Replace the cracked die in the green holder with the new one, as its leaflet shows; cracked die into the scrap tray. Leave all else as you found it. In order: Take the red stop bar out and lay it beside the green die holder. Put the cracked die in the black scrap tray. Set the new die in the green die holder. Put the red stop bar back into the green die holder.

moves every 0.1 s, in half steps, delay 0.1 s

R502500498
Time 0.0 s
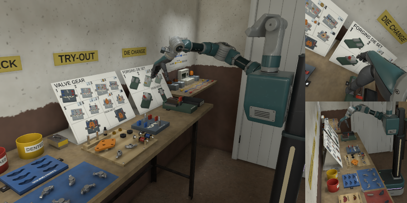C517 R509561570499600500425500566096t515488623i521606624m504606625r487607622l472604602e606524584

R506502501t500506501i500494501m500494500r500494500l500496502
R513506505t500511501i500489501m500488500r500488500l500491504
R528516515500496500500t500511501i500488501m500488500r500488500
R546528525502494502500t500512500i500488500m500488500r500488500
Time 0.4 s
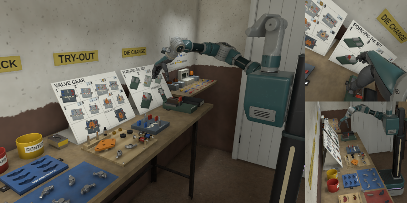C517 R511562571499600500424500566085t515496624i521596626m504597625r488598622l472598605e607525585

R563538536502494502500t500512500i500489500m500488500r500488500l501495503
R574544544502492502500t500512500i500489500m500488500r500488500l501490503
R581546547500492500500t500512500i500489500m500488500r500488500l500485502
R583548546500492500500t500511500i500488500m500488500r500488500l500485501
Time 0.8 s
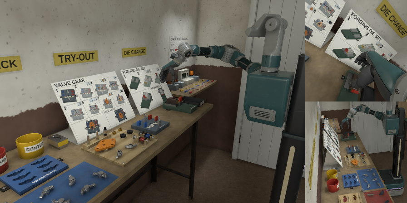C517 R524570579498600501421498561056t515511624i521582626m504582625r488582622l473588609e619529594

R581548545500492500500t500510500i500488500m500488500r500488500l500488500
R577548545502492502500t500509500i500494500m500495500r500495500l500495500
R565552538502492500500t500502500i500496500m500496500r500496500l500495500
R548558527t500503500
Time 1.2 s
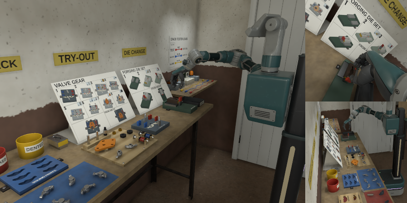C517 R540580589497600502418496557032t515523625i521570626m504571625r488571622l472574609e637536603

R527554513500496500500t500502499i500497499l500497500
R511540504t501508498i500495499m500497499
R504522499t500501500i500499500m500499500
Ri500502501
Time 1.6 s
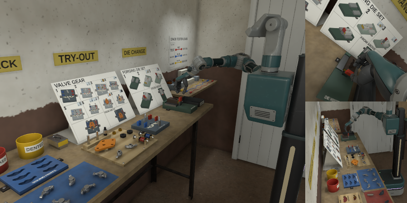C517 R545590592497600502417497555024t516528623i521565625m504568625r488569622l472571609e645542605

Ri500503500m500501500
hold
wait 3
R499498496
R499498494
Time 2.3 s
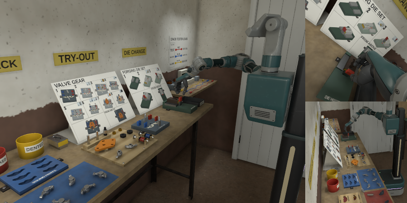C517 R545590592497600502417497555028t515525624i521568625m504568625r488569622l472571609e646542605

hold
hold
hold
R500506498t500503500i500498500m500497500r500497500l500497500
R500516498i500499500m500499500
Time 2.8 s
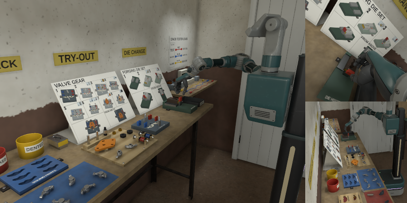C517 R545590591497600502417497555028t515525624i521568625m504568625r488569622l472571609e645542605

R500528498t500508498i500497499m500499499
R500534498t500504500i500497500m500496500r500497500l500496500e500510502
R500532500r500495500l500495500
R500522498t500501501i500498501r500495500l500495500
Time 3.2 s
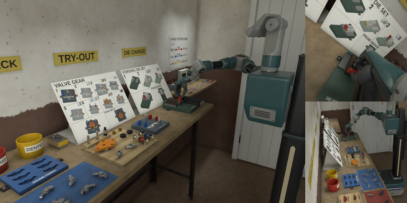C517 R545596592497600502417497555018t515531624i521565625m504565625r488564622l472566609e645544606

R502512498t500503500i500497500m500496500r500495500l500495500
R501504496502500500500t500504500i500496500m500496500r500495500l500495500
R502500498t500504500i500495500m500496500r500495500l501495500
Rt500504500i500496500m500496500r500494500l501495500
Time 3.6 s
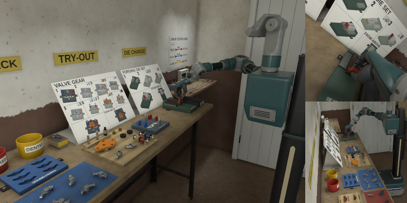C517 R545598592497600502417496555011t515534624i521561625m504560625r488558622l472560609e645545606

Rt500499500i500495500m499500500r500494500l500495500
Rt500504498i500498499m500499499r500499500l500499500
Rt501511496i500496498m500498499
Rt502518494i500494497m501496498
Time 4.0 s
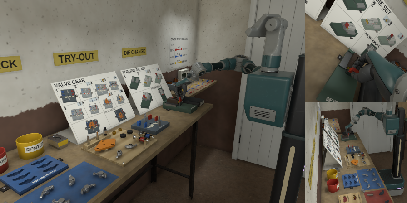C517 R545598592497600502417496555009t515535624i521559625m504559625r488553622l472555609e645545606

Ri499492497
R499492496t501515495m500495498
R499480496t501514495
R499462496
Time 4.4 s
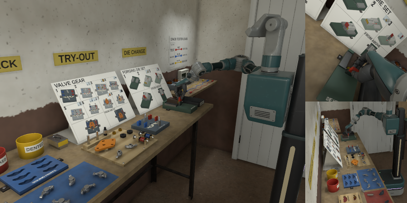C517 R545598592497600502417497555007t516537624i521559625m504559625r488554622l472556609e645545606

R499442496
R498438488
R497454474
R491476449
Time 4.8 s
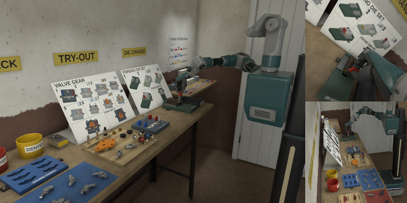C517 R545589591497600502417496555007t515537624i520559625m504559625r488554622l472556609e645541605

R486494423
R483502408
R484508403e443484483
R488518421
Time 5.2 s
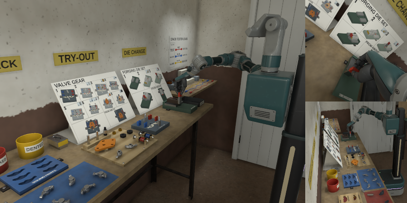C517 R542587578497600502417496555007t515537624i520559625m504559625r488554622l472556609e637538603

R491534447
R496548472
R500550488
R501542494
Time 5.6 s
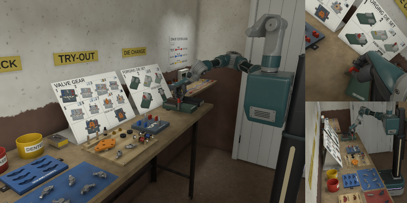C517 R540594566497600502417496555007t515537624i520559625m504559625r488554622l472556609e629538601

R501530496
R499516496
hold
hold
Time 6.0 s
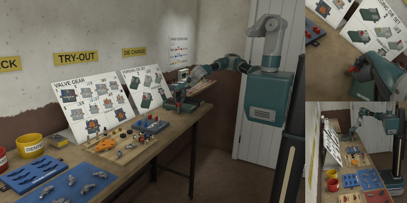C517 R540600566497600502417496555007t515537624i520559625m504559625r488554622l472556609e628542602

hold
Rt500507498i500496499m500497499
Rt499500500i500499500m500499500
R502498498t500499500i500501500m500501500r500501500l500501500
R502496498t500499500i500502500m500502500r500502500l500502500
R502486498500506500500t500499500i500502500m500503500r500503500l500503500
R500474498500514500500t500498500i500503500m500503500r500504500l500504500
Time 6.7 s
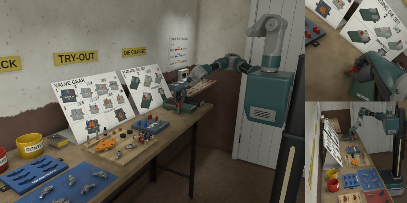C517 R540599566497600502417497555011t515535624i521561625m503561625r488556622l472558609e628542602

R498462502500524500500t500491500i500508500m500508500r500508499l501509500
R497460507500532500500t500485500i500513500m500512500r500518500l500513501
R495468515500538500500t500482500i500517500m501515500r500522500l500516500
R497482523500540500500t500481500i500518500m501516500l499522500
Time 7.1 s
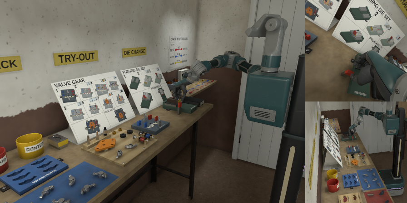C517 R540592568497600502428497569033t515524624i521572625m503571625r487570622l473570610e626538600

R495496527500542500500t500486500m500513500r500513500l500517499
R496502529500542498500r500509500
R494504530500542498500l501502499
R494504530500540500500r500502500
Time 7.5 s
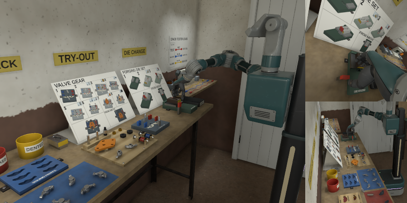C517 R539591573498600502448497585063t515508624i521587625m504586625r487586622l473587610e621537598

R494504530500540500500t500499500
R494504532500540500500
R494504532500542500500
R496504529500542500500
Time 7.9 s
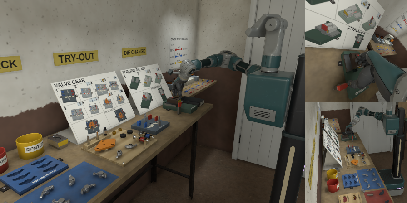C517 R538592580499600501473498596066t515506624i521587625m504587625r487588622l473586610e617537596

R496504529500540498500e476492484
R494504530500540498500e476482481
R494502530500540500500e475474477
R494504530500540500500e475478477
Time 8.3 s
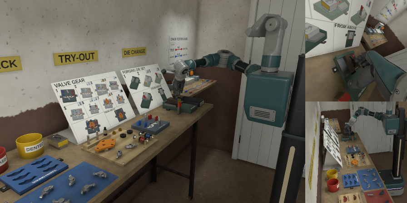C517 R537593586500600501502499600066t515506624i521587625m504587625r487588622l473586610e612536593

R494502532500540500500e475482477
R494504532500542500500e472486475
R494502530500542500500e471498477
R496502529500540500500e472508481
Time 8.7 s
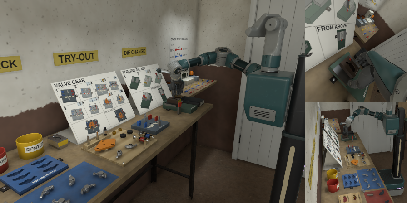C517 R535595594500600500533500594066t515506624i521587625m504587625r487588622l473586610e607532588

R497504523500532500500
R497502515500522500500
R499500506502512500500
hold
